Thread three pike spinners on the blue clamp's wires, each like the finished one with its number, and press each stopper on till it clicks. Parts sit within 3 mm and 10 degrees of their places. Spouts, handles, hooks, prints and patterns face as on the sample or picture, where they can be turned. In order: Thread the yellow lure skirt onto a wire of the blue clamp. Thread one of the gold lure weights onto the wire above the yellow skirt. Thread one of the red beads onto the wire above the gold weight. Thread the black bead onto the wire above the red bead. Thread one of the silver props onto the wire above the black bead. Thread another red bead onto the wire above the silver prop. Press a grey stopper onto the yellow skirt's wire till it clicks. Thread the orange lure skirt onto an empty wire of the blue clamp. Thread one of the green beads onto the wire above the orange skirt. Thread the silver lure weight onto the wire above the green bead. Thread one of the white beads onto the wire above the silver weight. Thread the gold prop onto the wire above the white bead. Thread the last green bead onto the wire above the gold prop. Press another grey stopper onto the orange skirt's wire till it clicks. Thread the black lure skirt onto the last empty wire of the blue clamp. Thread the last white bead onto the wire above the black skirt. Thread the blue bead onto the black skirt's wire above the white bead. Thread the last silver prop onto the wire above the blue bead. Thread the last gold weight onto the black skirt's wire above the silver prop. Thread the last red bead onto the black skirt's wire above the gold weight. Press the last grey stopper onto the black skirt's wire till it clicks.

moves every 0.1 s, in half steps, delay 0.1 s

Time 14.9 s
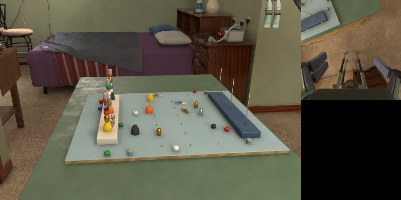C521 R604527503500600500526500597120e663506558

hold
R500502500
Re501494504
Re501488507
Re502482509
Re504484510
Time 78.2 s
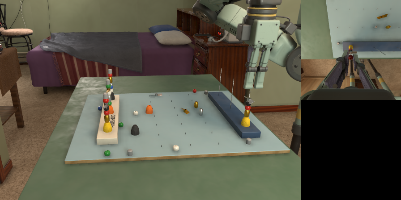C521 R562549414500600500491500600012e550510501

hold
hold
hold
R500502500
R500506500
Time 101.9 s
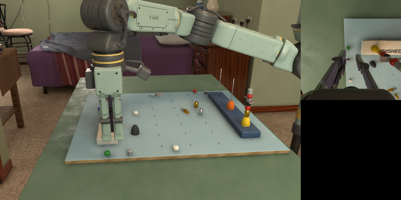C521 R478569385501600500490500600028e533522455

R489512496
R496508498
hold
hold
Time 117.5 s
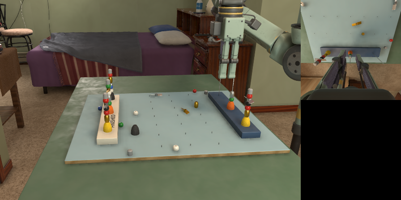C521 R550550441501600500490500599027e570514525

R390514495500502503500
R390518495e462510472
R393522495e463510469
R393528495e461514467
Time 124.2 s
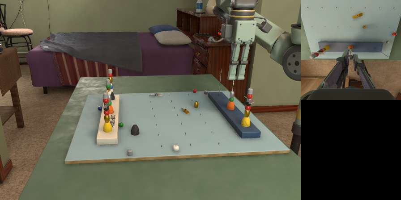C521 R560552441500600500490500600012e573514527

R500534500
R500530500
R500524500
R500516500
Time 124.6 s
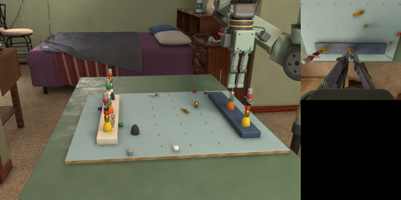C521 R560559441500600500490500600012e573517528

R500510500
R500506500500500500512
hold
hold
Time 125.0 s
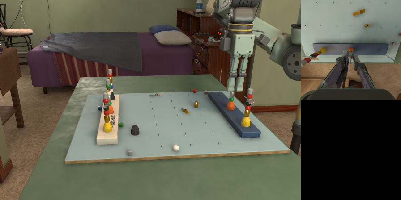C521 R560561441500600500490500600016e572518529

hold
hold
hold
R500480500500500500530e507486499
R500458500
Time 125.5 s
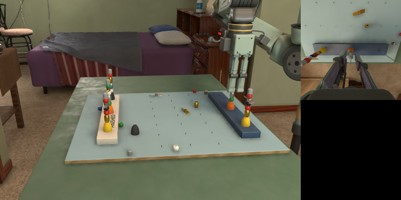C521 R560561441500600500490500600024e572518529

R493444501500498500500
R482446500500496500500
R460466503500492500500
R439490506500488500500
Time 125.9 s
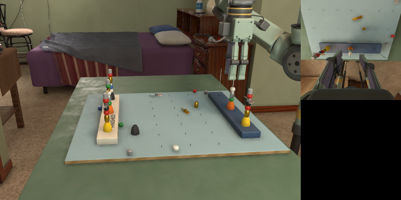C521 R557550441500600500489500599053e573514527

R419518507500484500500e469528492
R410540506500482500500e481516493
R410556506500480500500e489510496
R416564507501482502500e482520494
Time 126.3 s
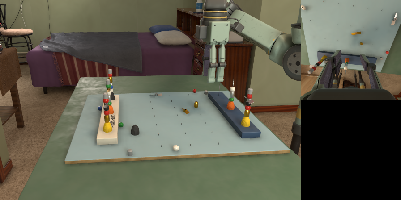C521 R540554443501600500477500597054e568518525

R426566506500484503500e476534494
R442564503500486503500
R460552503
R480534501500496503500
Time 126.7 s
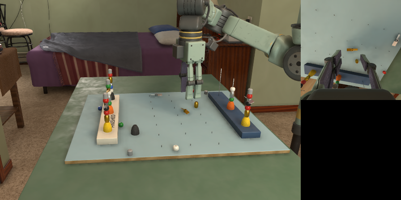C521 R526568444501600500466500594054e563524524

R492522499
R497514500
hold
hold
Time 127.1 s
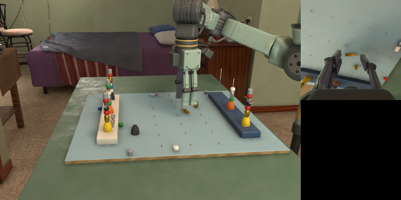C521 R524572444500600500465500594054e562527524

R500500500
hold
R500504500
R500516500
R501532502
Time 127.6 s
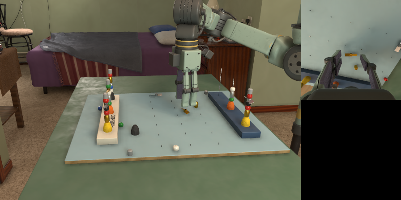C521 R524572444500600500465500594054e562527524

R501534502
R500526500
R500518500
R500510500
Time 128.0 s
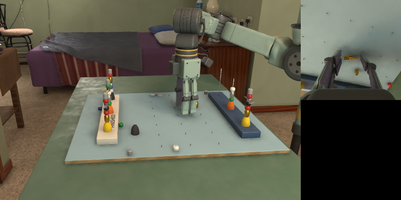C521 R524579444500600500466500594054e562530525

R500504500
hold
R500500500500500500484
R500502500
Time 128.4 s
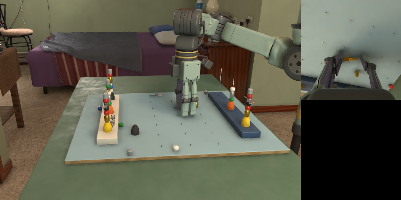C521 R524579444500600500466500594054e562531525

hold
hold
hold
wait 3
R500486500
